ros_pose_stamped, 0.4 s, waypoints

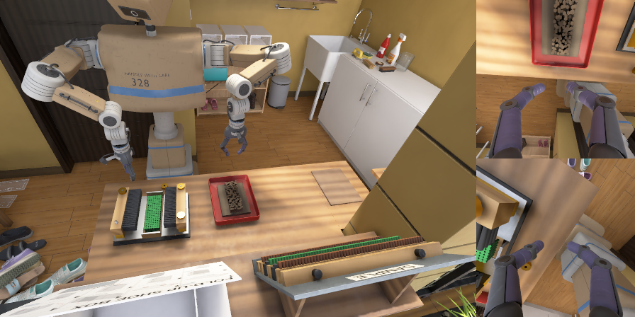R 324 -142 882, 0 0 -100, -89 -46 0, 38, tips 0 -28 146, 0 27 146. L 343 303 986, 0 0 -100, 13 -99 0, 35, tips 0 27 146, 0 -25 146. Base. Camera 1120 112 1689, -71 20 -68, 19 98 8
right_pose: {position: {x: 0.3241, y: -0.1422, z: 0.8818}, orientation: {x: -0.856, y: 0.518, z: 0.002, w: 0.001}}
right_gripper: {position: 0.0377}
right_thumb: {thumb_x: 0.0000, thumb_y: -0.0276, thumb_z: 0.1455}
right_index: {index_x: 0.0000, index_y: 0.0267, index_z: 0.1464}
left_pose: {position: {x: 0.3431, y: 0.3035, z: 0.9863}, orientation: {x: 0.998, y: 0.066, z: -0.002, w: 0.001}}
left_gripper: {position: 0.0354}
left_thumb: {thumb_x: 0.0000, thumb_y: 0.0265, thumb_z: 0.1458}
left_index: {index_x: 0.0000, index_y: -0.0255, index_z: 0.1463}
base: {forward: 0.0000, left: 0.0000, turn_left: 0.000}

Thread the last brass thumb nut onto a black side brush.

right_pose: {position: {x: 0.3236, y: -0.1416, z: 0.8817}, orientation: {x: -0.856, y: 0.517, z: -0.001, w: 0.000}}
right_gripper: {position: 0.0374}
right_thumb: {thumb_x: 0.0000, thumb_y: -0.0277, thumb_z: 0.1455}
right_index: {index_x: 0.0000, index_y: 0.0268, index_z: 0.1463}
left_pose: {position: {x: 0.3429, y: 0.3043, z: 0.9861}, orientation: {x: 0.998, y: 0.066, z: -0.003, w: 0.000}}
left_gripper: {position: 0.0356}
left_thumb: {thumb_x: 0.0000, thumb_y: 0.0261, thumb_z: 0.1458}
left_index: {index_x: 0.0000, index_y: -0.0256, index_z: 0.1463}
base: {forward: -0.0036, left: 0.0340, turn_left: 0.196}
